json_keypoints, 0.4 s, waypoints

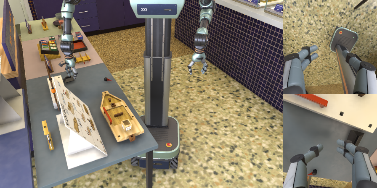R 113 -602 107, -3 -5 -100, -62 -78 5, 34, tips 0 -26 145, 12 25 147, -12 25 147. L 101 276 166, 0 2 -100, 28 -96 -2, 64, tips 0 41 145, 12 -40 146, -12 -40 146. Base. Camera 1539 65 1024, -80 -10 -59, -10 99 -2
{"right": {"points": [116.3, -597.0, 227.1, 129.4, -581.1, 105.7, 95.7, -623.8, 108.7], "thumb": [0.0, -26.2, 145.0], "index": [11.5, 25.4, 146.6], "middle": [-11.5, 25.3, 146.6]}, "left": {"points": [100.8, 273.5, 285.5, 112.5, 235.1, 164.9, 89.1, 316.0, 166.3], "thumb": [0.0, 41.4, 145.3], "index": [11.5, -39.9, 146.3], "middle": [-11.5, -39.9, 146.3]}, "base": [0.0, 0.0, 0.000]}

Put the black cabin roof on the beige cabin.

{"right": {"points": [29.2, -677.2, 203.9, 46.0, -666.6, 82.5, 1.2, -697.1, 85.8], "thumb": [0.0, -25.8, 144.9], "index": [11.5, 25.0, 146.5], "middle": [-11.5, 24.9, 146.5]}, "left": {"points": [100.0, 273.5, 285.7, 112.0, 234.5, 165.0, 88.2, 316.4, 166.4], "thumb": [0.0, 42.0, 145.3], "index": [11.5, -40.2, 146.3], "middle": [-11.5, -40.2, 146.3]}, "base": [0.1, 0.1, 0.000]}
